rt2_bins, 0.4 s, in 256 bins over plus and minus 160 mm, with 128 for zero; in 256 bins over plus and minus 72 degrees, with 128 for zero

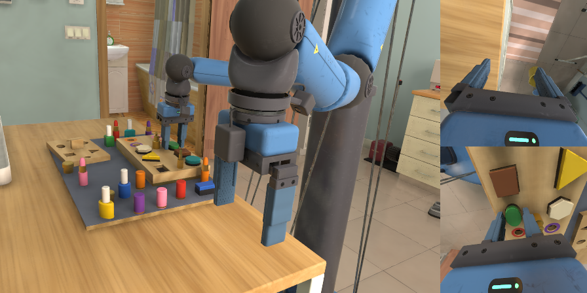R 318 -225 59, 0 -12 -99, 100 -1 0, 39. L 505 385 185, 0 0 -100, 0 100 0, 94. Base. Camera 761 705 409, -52 -79 -32, -85 53 7

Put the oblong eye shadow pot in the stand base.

0 128 128 144 128 128 128 149 128 128 128 128 128 128 0 128 128 128
